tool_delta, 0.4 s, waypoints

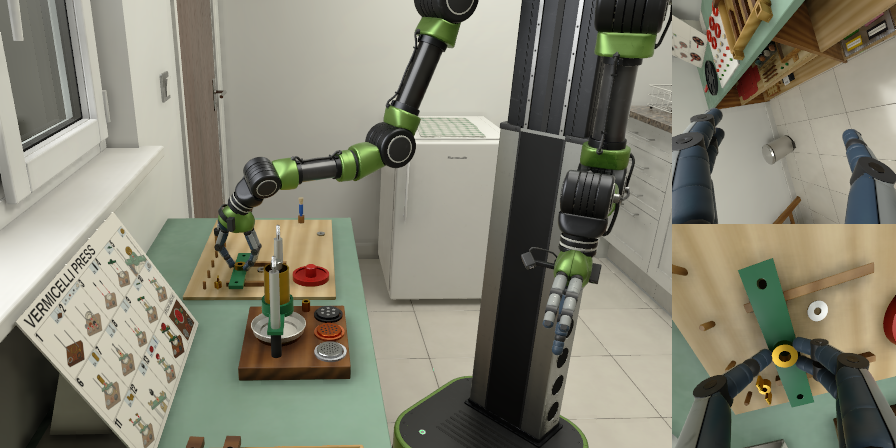R -233 635 1329, 2 100 0, 98 -2 -17, 23, tips 0 -21 145, 12 18 147, -12 20 146. L 364 515 820, -34 70 -63, 33 71 62, 126, tips 0 75 145, 12 -74 147, -12 -74 147. Base. Camera 683, 0 37 93, 100 -1 0

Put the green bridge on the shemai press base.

R500500500500500500481t500516495i500487496m500488497 L500500500m500499500 B500500500
